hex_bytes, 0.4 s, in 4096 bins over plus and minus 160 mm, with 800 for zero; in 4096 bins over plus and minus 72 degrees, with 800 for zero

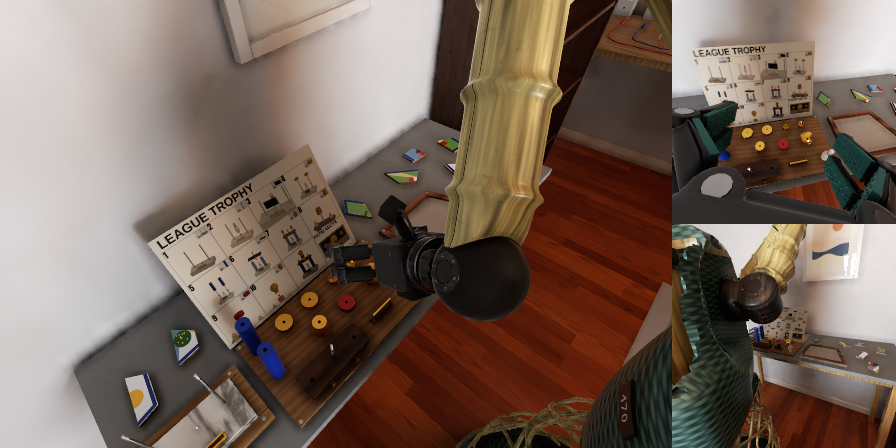R 17 437 337, -42 64 65, 90 20 39, 112. Camera 755, -6 74 67, 100 8 0

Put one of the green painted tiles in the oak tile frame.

9409E5B6A8686B977F002
